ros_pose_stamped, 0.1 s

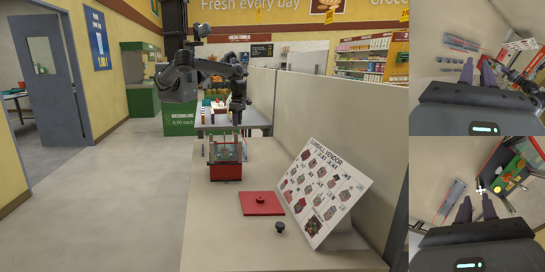R 516 -240 282, 0 0 -100, -31 -95 0, 26. L 405 192 416, 37 -43 -82, 53 -63 57, 20. Base. Camera 895 -1457 631, -41 85 -32, 90 43 -3
right_pose: {position: {x: 0.5158, y: -0.2403, z: 0.2816}, orientation: {x: 0.987, y: -0.158, z: 0.000, w: 0.001}}
right_gripper: {position: 0.0264}
left_pose: {position: {x: 0.4054, y: 0.1923, z: 0.4163}, orientation: {x: 0.896, y: 0.330, z: 0.102, w: 0.279}}
left_gripper: {position: 0.0204}
base: {forward: 0.0000, left: 0.0000, turn_left: 0.000}

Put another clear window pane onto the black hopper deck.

right_pose: {position: {x: 0.5152, y: -0.2053, z: 0.2691}, orientation: {x: 0.971, y: -0.239, z: 0.000, w: -0.001}}
base: {forward: -0.0001, left: 0.0001, turn_left: 0.000}
